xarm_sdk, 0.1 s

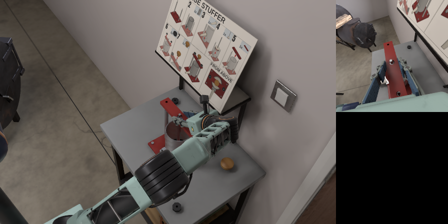R 556 226 258, 0 79 -61, 100 0 0, 39. Base. Camera 62 -400 1224, 37 53 -76, 83 -56 1
arm.set_servo_cartesian([556.5, 226.5, 257.7, 179.6, -52.2, 90.2])
arm.set_gripper_position(243)
base.move(0.0, 0.0, 0.0)

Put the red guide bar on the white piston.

arm.set_servo_cartesian([555.9, 225.7, 249.7, 179.6, -52.3, 90.1])
arm.set_gripper_position(185)
base.move(0.0, -0.1, 0.0)
